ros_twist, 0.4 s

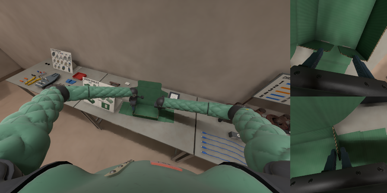R 705 -149 69, 34 -6 -94, -17 -99 0, 14. L 713 112 95, -1 1 -100, -99 17 1, 84. Base. Head 0 50. Camera 138 -1 939, 64 0 -77, 0 -100 0

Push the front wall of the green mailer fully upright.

right_twist: {linear: {x: -0.004, y: 0.002, z: -0.003}, angular: {x: -0.01, y: 0.00, z: 0.00}}
right_gripper: {position: 0.022}
left_twist: {linear: {x: 0.004, y: 0.000, z: -0.014}, angular: {x: 0.00, y: 0.00, z: 0.00}}
left_gripper: {position: 0.055}
cmd_vel: {linear: {x: 0.000, y: 0.000}, angular: {z: 0.000}}
head: {pan: 0.00, tilt: 0.00}
